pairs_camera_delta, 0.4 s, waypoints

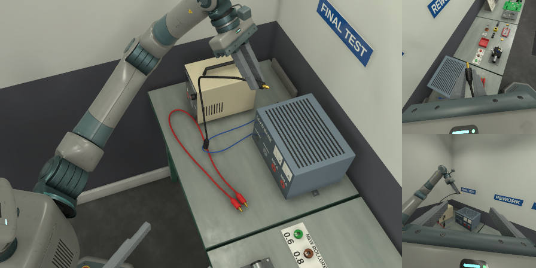R -46 210 673, 56 -63 54, 82 49 -29, 128. L 150 -140 1018, 48 77 42, -63 63 -45, 19. Base. Camera 1250, -1 -59 -81

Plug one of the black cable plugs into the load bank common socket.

R: position x=+0 y=+1 z=-1 | L: position x=+14 y=-39 z=+26 rotation rx=+0.2 ry=-19.8 rz=-26.3 grip=-19 | base forward=+0 left=+0 turn_left=+0.0
